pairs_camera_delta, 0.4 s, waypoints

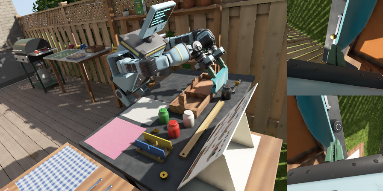R 427 -117 1085, 59 81 3, 53 -36 -77, 2. L 537 -194 1198, 58 82 4, -54 35 76, 2. Base. Camera 1425, -17 -87 -47

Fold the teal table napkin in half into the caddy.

R: position x=-19 y=+12 z=+25 rotation rx=-0.4 ry=+0.2 rz=+0.6 grip=-2 | L: position x=-16 y=+10 z=+27 rotation rx=+0.6 ry=-0.1 rz=+0.2 grip=-1 | base forward=+0 left=+0 turn_left=+0.0
